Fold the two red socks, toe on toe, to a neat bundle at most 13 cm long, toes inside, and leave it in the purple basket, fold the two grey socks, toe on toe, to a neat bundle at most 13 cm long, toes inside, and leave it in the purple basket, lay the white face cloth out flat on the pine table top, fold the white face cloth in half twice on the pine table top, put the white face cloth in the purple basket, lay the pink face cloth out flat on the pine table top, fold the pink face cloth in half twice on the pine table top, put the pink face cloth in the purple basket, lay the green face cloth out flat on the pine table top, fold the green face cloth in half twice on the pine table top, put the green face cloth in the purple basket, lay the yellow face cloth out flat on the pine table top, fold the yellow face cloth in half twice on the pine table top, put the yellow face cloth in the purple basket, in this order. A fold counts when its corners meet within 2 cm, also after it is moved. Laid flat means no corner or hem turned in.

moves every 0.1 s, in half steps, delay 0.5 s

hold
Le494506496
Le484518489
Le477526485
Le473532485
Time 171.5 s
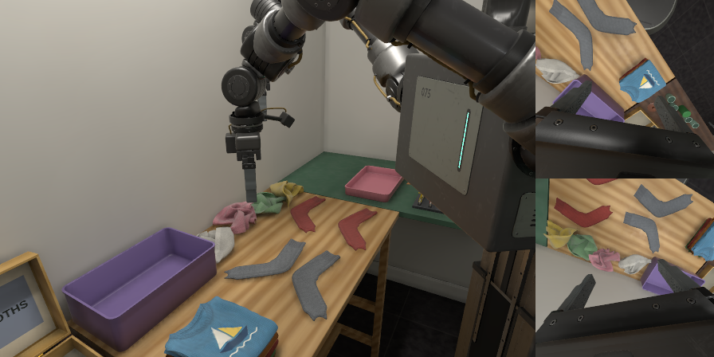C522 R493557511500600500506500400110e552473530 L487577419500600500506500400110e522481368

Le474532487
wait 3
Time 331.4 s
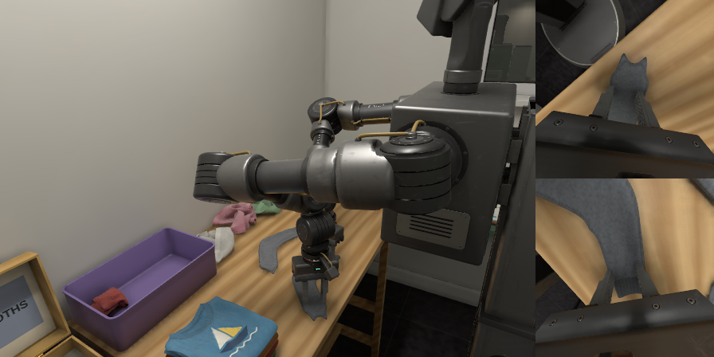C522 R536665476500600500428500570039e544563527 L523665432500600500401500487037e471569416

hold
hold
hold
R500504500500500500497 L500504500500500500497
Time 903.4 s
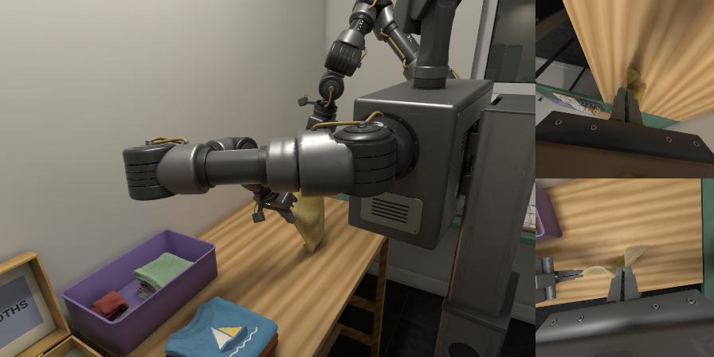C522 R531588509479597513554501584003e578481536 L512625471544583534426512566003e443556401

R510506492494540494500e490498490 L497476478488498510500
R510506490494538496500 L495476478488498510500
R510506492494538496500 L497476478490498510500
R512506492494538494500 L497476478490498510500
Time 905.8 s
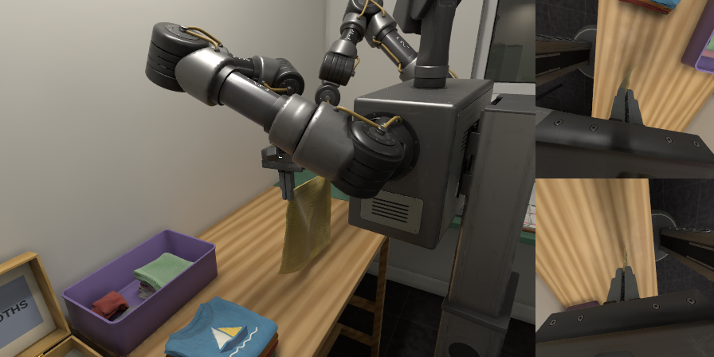C522 R543597498505600497584494445003e571486537 L508596448505600497417506555003e457508415

hold
hold
hold
hold
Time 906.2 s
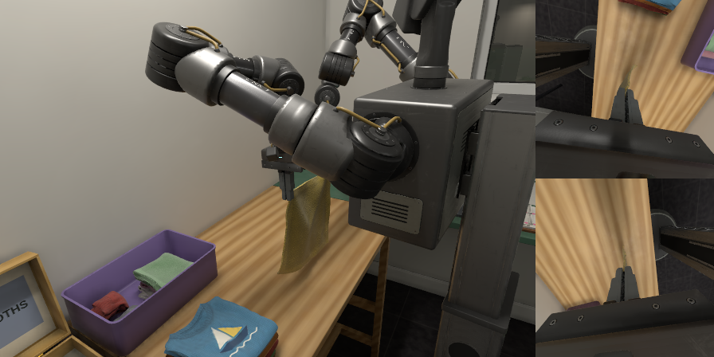C522 R543597498505600497583494445003e571486537 L508597447505600497417506555003e457508415

hold
hold
hold
hold
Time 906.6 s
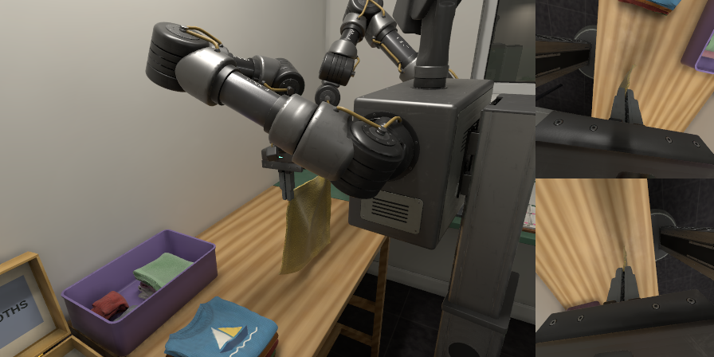C522 R543597498505600497583494445003e571486537 L508597447505600497417506555003e457508415

hold
R506502496498502498500 L504502496498500498500
R510504494496502494500 L510504492496500494500
R516508491494500492500 L514508489494500492500
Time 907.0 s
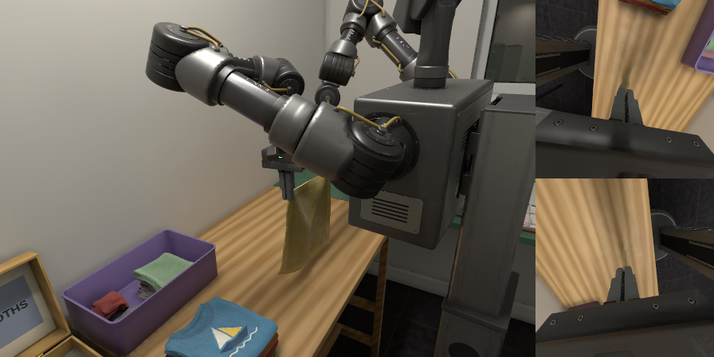C522 R543597498505600497583494445003e571486537 L508597447505600497417506555003e457508415

R518510491494500492500 L516510487494500492500
R520512489494500492500 L517512485494500492500e502494498
R520512489494500492500 L519512485494500492500e510480498
R518514491494500492500 L516512487494500490500e508486496
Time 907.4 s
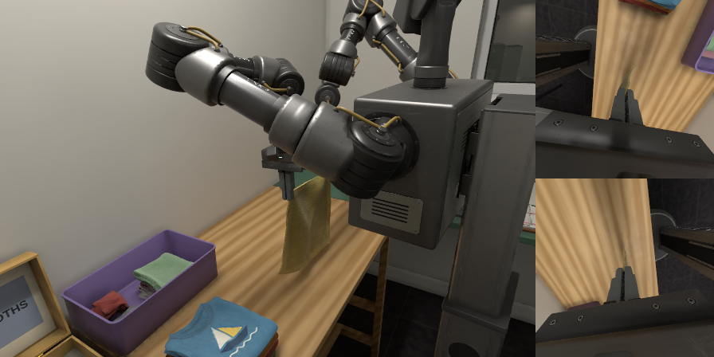C522 R543597498505600496583494445003e571486537 L508597447505600496417506555003e457508415

R514514495494500492500 L512514490494500492500e496506500
R504520500496500494500 L502518496496500494500
R494524506 L492524504
R486528509 L484528507
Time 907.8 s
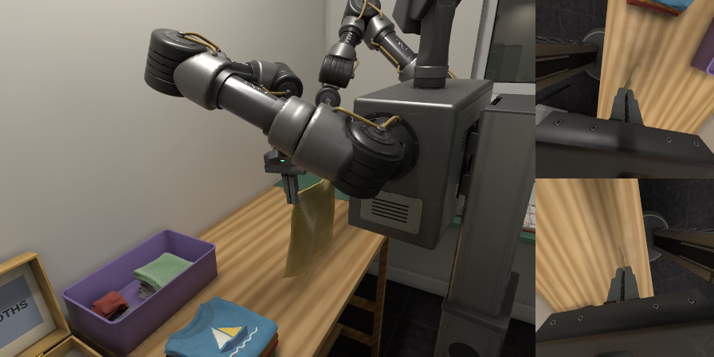C522 R546599496510599493583487445003e570489539 L511599445511599493418513555003e456510416

R482526511 L482528511
R479522515 L480522513
R477518517 L475518515
R473516519 L471516517
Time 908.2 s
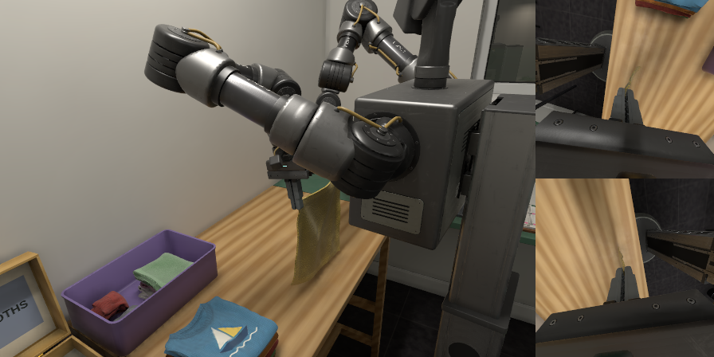C522 R549602495515598489582481446003e568492541 L514602443516598489418519555003e457509416

R471514519 L471514519
R469514519 L469512521
R469512521e488510498 L469512521
R467512523 L467514521
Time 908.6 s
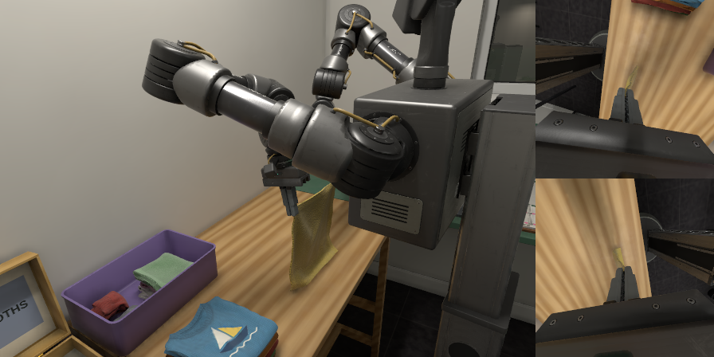C522 R546607497516598489582481446003e565497542 L510607445516598489419520555003e455515416

R465512523e490522508 L465514523
R463514523e489534516 L463512525
R463512525e490530512 L461512527
R467510523 L467510523
